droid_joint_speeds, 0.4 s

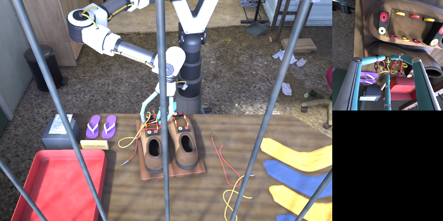R joints 91 51 -105 114 -110 88 -94, 458 -242 903, 15 -27 -95, 92 -30 23, 48, tips 0 -15 199, 14 8 199, -52 30 200. Torso joints 399. Base. Camera 1298 -305 1835, -69 8 -72, 14 99 -2

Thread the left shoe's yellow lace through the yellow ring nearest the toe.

[0.00, 0.01, 0.00, 0.00, 0.00, 0.00, -0.01, 0.79, 0.000, 0.018, 0.000, -0.020, -0.010, 0.000, 0.000, 0.000, 0.000, 0.000, 0.000, 0.000, 0.000]
